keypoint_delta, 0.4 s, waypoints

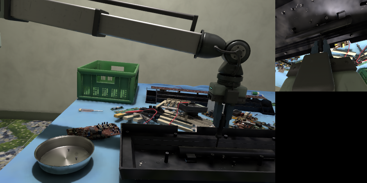R 279 235 578, 1 100 0, -100 1 6, 18. Camera 342, 2 26 97, 100 -8 0

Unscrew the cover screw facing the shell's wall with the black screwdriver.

R498504499481501524518501475
